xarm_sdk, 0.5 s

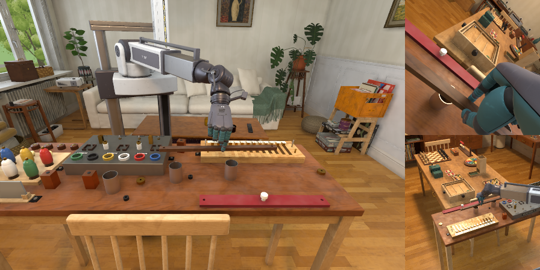R 773 216 110, -1 -4 -100, 95 -33 0, 0, tips 15 35 122, 16 62 122, 7 32 70, -8 29 65, -16 31 57. Base. Camera 1284 -45 426, -84 31 -44, 34 94 2
arm.set_servo_cartesian([773.1, 216.1, 110.3, 179.9, 2.5, 71.0])
arm.set_gripper_position(0)
arm.move_thumb(15.1, 34.5, 121.6)
arm.move_index(15.7, 62.2, 122.2)
arm.move_middle(6.7, 32.3, 70.1)
arm.move_ring(-7.7, 28.7, 64.7)
arm.move_little(-16.5, 31.1, 56.6)
base.move(0.0, 0.0, 0.0)

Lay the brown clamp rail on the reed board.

arm.set_servo_cartesian([722.7, 324.6, 110.1, 180.0, 4.4, 70.8])
arm.move_thumb(17.7, 49.5, 115.6)
arm.move_index(17.7, 47.6, 118.3)
arm.move_middle(6.6, 32.3, 70.0)
arm.move_ring(-7.8, 29.3, 63.0)
arm.move_little(-16.2, 30.7, 57.8)
base.move(-0.2, -0.1, 0.0)
